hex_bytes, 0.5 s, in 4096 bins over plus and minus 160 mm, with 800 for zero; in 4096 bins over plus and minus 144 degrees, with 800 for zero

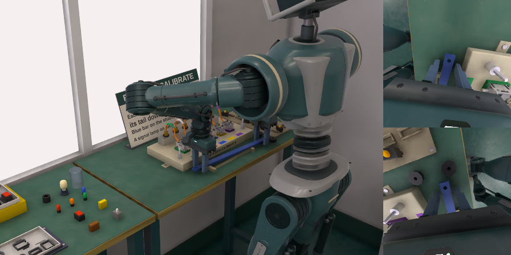R 273 834 1693, 0 100 0, 65 0 -76, 38. L 30 835 1483, 0 100 -1, -66 0 75, 37. Base. Camera 849, 0 42 91, 100 0 0

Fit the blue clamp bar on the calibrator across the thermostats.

800801804800800800E517FC801804800800800E67800800800
